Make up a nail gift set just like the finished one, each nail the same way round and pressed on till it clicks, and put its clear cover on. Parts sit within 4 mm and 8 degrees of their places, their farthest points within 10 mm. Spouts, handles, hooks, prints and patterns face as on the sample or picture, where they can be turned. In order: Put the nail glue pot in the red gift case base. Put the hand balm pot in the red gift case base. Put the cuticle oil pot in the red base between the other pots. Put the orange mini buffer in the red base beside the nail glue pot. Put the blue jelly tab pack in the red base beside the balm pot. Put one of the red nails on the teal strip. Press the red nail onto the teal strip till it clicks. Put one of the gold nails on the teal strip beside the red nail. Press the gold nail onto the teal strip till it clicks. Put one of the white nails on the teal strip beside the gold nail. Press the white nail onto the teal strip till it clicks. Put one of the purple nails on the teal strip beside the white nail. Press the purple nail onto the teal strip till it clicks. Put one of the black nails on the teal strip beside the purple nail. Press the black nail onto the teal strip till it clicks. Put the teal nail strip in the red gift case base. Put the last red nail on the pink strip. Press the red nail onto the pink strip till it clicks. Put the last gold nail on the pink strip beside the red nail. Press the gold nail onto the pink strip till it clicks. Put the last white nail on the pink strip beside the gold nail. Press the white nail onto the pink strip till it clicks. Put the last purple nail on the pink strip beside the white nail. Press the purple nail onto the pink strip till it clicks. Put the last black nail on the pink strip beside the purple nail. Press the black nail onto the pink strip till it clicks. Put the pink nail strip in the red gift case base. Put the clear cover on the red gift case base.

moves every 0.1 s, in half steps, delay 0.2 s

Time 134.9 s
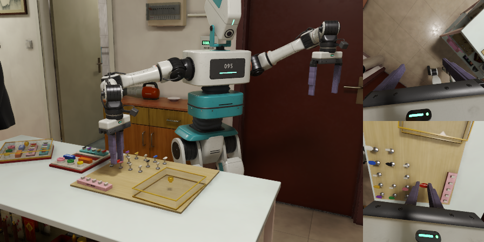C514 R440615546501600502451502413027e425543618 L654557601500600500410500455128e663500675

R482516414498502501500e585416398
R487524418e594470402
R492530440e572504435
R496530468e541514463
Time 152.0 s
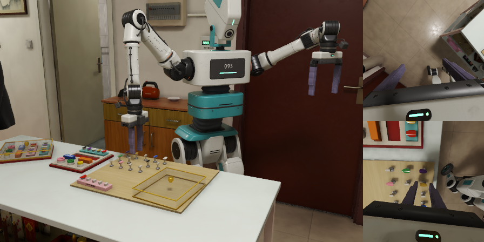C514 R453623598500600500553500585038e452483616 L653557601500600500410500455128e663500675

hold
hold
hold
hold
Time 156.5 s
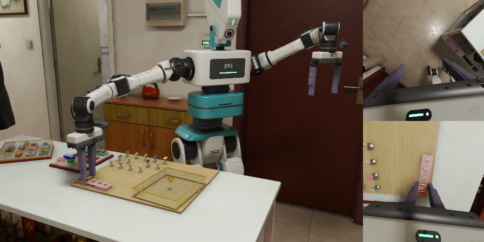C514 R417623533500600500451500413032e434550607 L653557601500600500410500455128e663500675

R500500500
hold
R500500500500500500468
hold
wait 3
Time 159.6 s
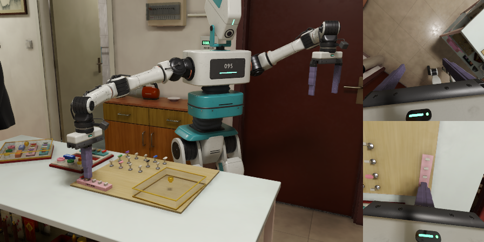C514 R417623533500600499451500413000e434551607 L654557601500600500410500455128e663500675

R506468503500500500540
R528458521
R555460541
R579466557500498500500e464382550
R599476571e481372545
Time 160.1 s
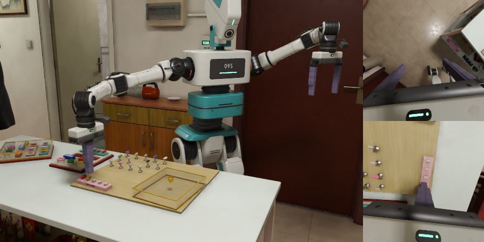C514 R423615538500600499451499413000e428541613 L653557601500600500410500455128e663500674

R605488581e495392540
R606496583503500496500e501422531
R606498580
R608500579
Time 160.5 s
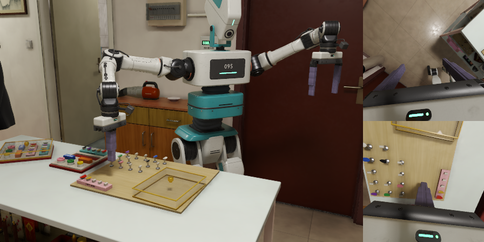C514 R442612552499600499452499412010e426517622 L654557601500600500410500455128e663500675

R607506578
R605510579502498499500
R602518576
R596526570
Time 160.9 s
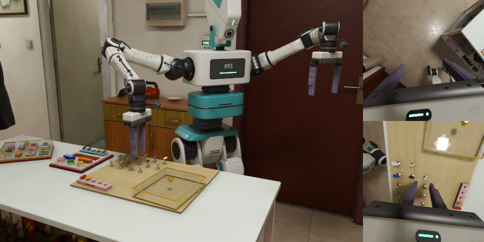C514 R465613569499600499452499412040e427512624 L654557601500600500410500455128e663500674

R575530552
R544530530501500497500
R521522513
R507510505
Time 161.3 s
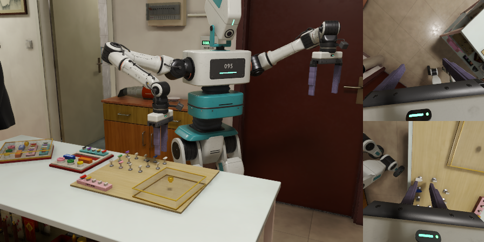C514 R484619583499600500453499412040e427520619 L654557601500600500410500455128e663500675

hold
hold
hold
R500508500
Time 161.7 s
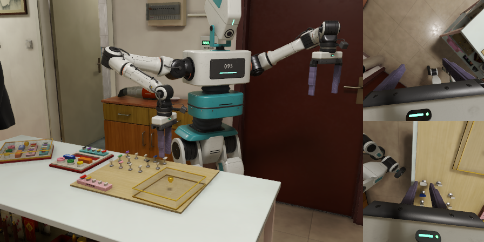C514 R485620584500600500453500412040e427521619 L653557601500600500410500455128e663500675

R500516500500502500500
R500518500
R502514499500500500483
R500508500
hold
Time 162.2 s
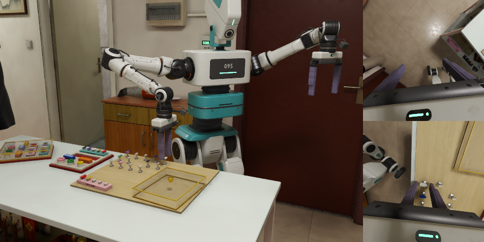C514 R485623584500600500452500412040e427524618 L653557601500600500410500455128e663500675

hold
R500500500
hold
R500498500
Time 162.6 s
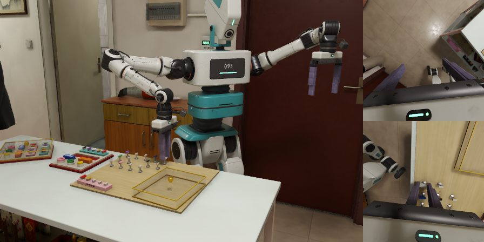C514 R485624584500600500452500412025e427524618 L653557601500600500410500455128e663500675

R499484498
R491468491
R464462468
R436462442
R416472428
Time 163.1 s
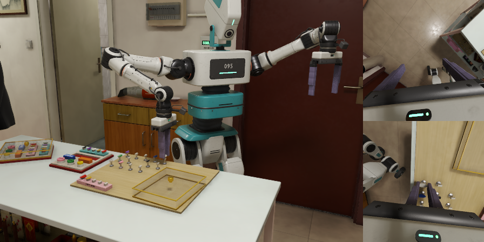C514 R483619582500600500452500412025e427518620 L654557601500600500410500455128e663500675

R408482421
R406490417
R406494417
R404500418
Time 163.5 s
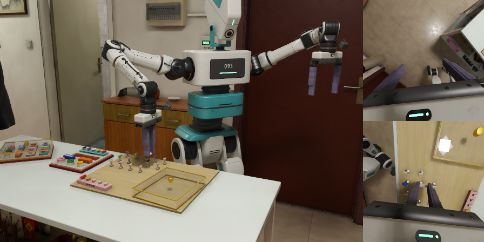C514 R465614566501600500452501412026e427515622 L653557601500600500410500455128e663500675

R403504416
R405508415
R405512415497502504500
R409522422
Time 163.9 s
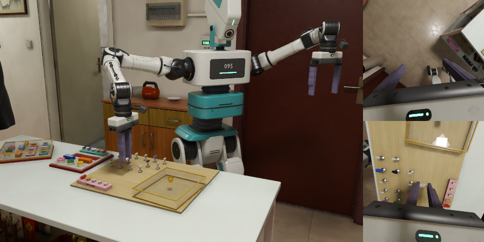C514 R444613547501600500452501412026e426529617 L654557601500600500410500455128e663500675

R419530433
R450534455499500503500
R477532474
R489520488
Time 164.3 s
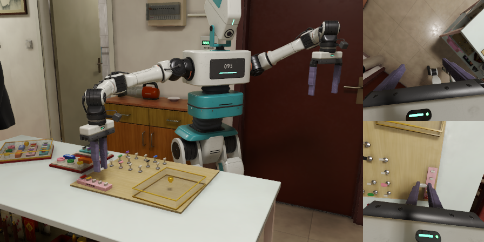C514 R426618532502600500451501413026e435552606 L653557601500600500410500455128e663500675

R495506496499500503500
hold
hold
R501506497500500500496
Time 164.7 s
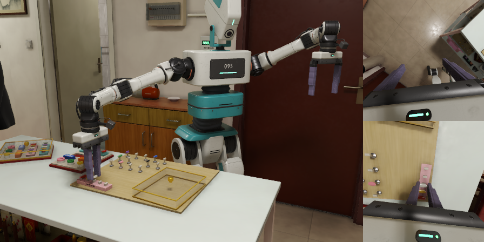C514 R423622530501600500451500413025e437554604 L653557601500600500410500455128e663500675

R499514498500502500509
R500516500
R500512500
R500510500
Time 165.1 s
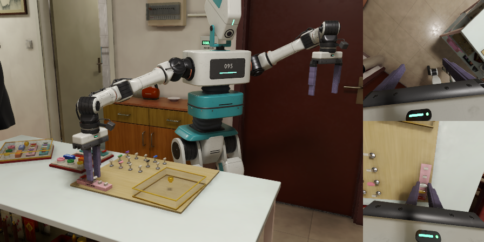C514 R423624530500600500451500413026e438555604 L654557601500600500410500455128e663500675

R500510500
R500510500500500500509
R500510500500500500510
R500506500500500500508
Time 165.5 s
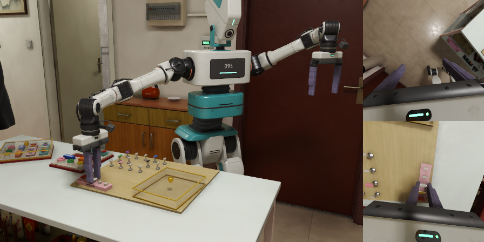C514 R423625530500600500451500413026e438555604 L654557601500600500410500455128e663500675

R502498499
R502492499
R500488500
R498484501
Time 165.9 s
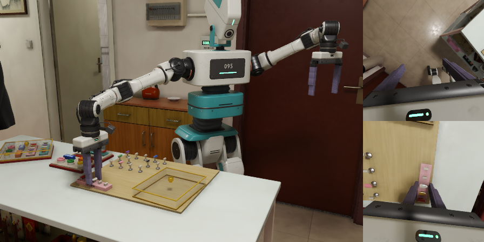C514 R424626530500600500451500413036e438555604 L654557601500600500410500455128e663500675

R500484500
R502490499
R500496500
hold
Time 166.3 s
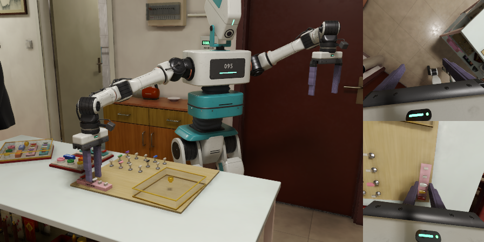C514 R423622530500600499451500413034e437554604 L654557601500600500410500455128e663500675

hold
R500500500500500500466
hold
hold
hold
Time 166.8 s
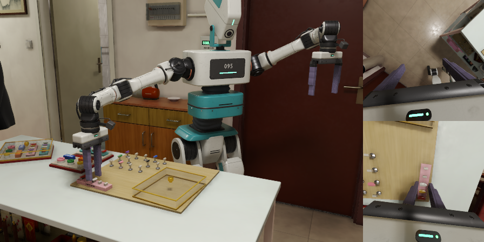C514 R423622530500600500451500413034e437554604 L653557601500600500410500455128e663500675

hold
hold
R500502500
R500504500
R500506500
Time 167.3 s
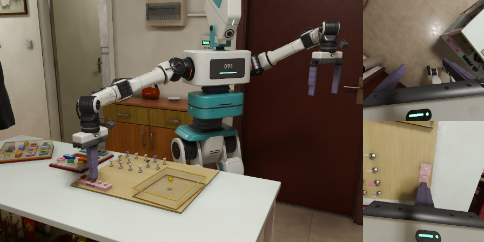C514 R423622530500600499451500413000e437554604 L653557601500600500410500455128e663500675

R500506500
R500506500
hold
hold
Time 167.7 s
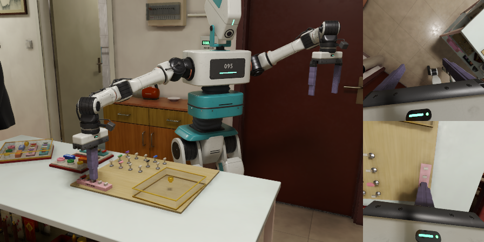C514 R423623530500600499451500413000e437554604 L654557601500600500410500455128e663500675

R500512500
R500522500
R500534500
R500544500
R500546500
R500544500504498500500
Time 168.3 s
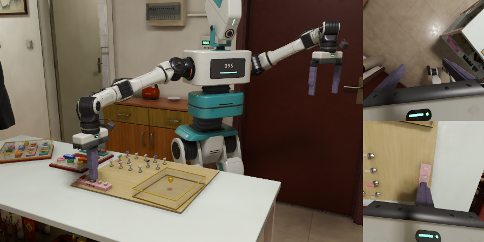C514 R423623530500600498450498413000e438555604 L654557602500600499410500455128e663500675

R500532500
R500520500
R500512500
R500506500
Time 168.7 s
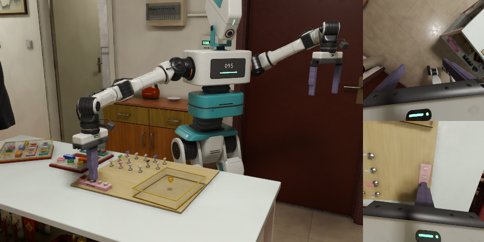C514 R423623530500600499451499413000e438555603 L654557601500600500410500455128e663500675

hold
R500506500
hold
hold
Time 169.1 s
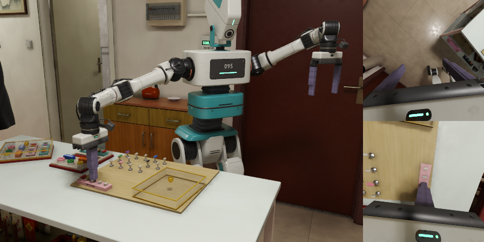C514 R423623530500600500451500413000e438555603 L654557601500600500410500455128e663500675

R500516500
R500528500
R500542500
R500554500
R501558502
R501554502
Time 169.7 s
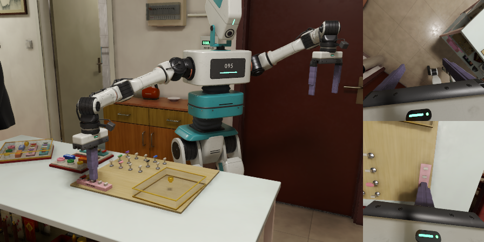C514 R423623530500600498451499413000e438555603 L654557602500600499410500455128e663500675

R500538500
R500524500
R500514500
R500506500
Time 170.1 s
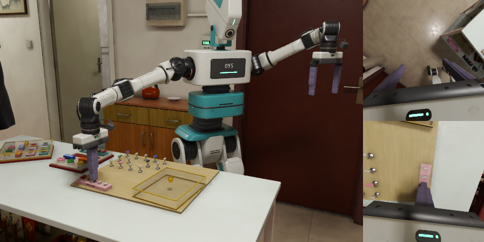C514 R423623530500600499451500413000e438555603 L654557601500600500410500455128e663500675

R500504500
hold
hold
R500488500
